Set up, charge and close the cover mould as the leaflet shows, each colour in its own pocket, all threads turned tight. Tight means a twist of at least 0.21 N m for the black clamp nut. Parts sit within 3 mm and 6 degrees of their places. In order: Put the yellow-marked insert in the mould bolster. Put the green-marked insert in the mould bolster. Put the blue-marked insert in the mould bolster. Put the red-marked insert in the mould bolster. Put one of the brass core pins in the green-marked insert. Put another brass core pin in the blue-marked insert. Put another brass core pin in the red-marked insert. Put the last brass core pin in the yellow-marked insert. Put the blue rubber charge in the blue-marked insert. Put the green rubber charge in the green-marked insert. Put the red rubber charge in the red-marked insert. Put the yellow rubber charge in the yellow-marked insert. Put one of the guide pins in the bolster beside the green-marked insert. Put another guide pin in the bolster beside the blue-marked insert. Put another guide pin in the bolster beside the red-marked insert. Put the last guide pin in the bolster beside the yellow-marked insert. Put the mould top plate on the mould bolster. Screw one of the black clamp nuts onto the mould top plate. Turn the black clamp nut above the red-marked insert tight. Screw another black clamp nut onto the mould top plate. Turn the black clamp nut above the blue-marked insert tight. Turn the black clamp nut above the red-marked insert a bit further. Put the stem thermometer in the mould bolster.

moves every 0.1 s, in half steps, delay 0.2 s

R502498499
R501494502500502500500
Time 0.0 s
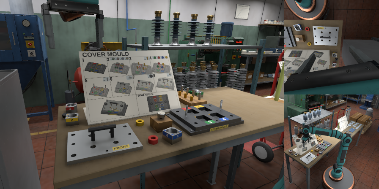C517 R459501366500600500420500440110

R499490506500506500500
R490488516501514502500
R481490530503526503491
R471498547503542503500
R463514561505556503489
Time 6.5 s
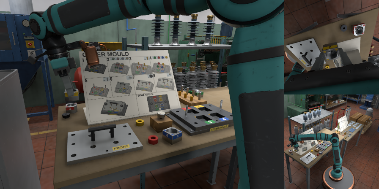C517 R440540401519598508463500593046

R625486484500460500500
R632492490500458498500
R632496496500456498500
R633498502500456498500
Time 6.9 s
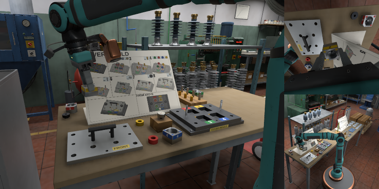C517 R460537398516598512442500581046

R634500507500456500500
R633502511502456500500
R635502511502456500500
R634502515502458499500
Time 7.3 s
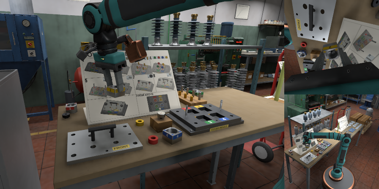C517 R484538399512598516422500562046

R632504516502458499500
R631506518500456498500
R631506520500456500500
R630508524502456500500
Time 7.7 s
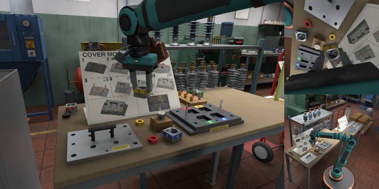C517 R507540402508598519408500540046

R631510527502458499500
R629512528502458499500
R628514532502456499500
R627516536502456500500
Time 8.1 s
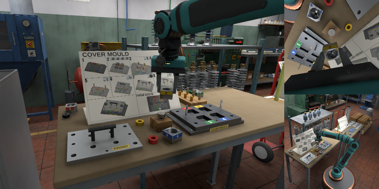C517 R530542406502598520401500514046

R626520540502456499500
R621524545500458498500
R614532549500458498500
R600540554500460498500
